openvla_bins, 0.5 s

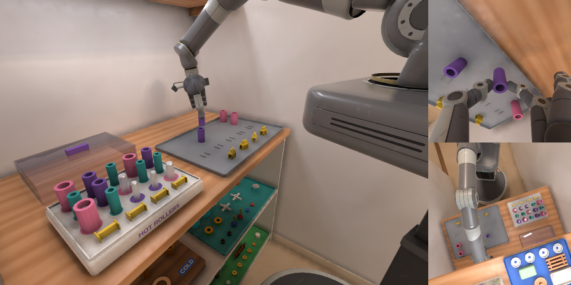R -62 -142 977, 18 86 48, -13 -46 88, 24, tips 0 -24 175, 30 114 166, 0 23 177, -30 113 166. Base. Camera 392, -2 -90 -43

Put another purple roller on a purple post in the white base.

110 127 55 128 169 147 15 128 129 128 128 121 132 128 127 129 128 119 133 128 128 128
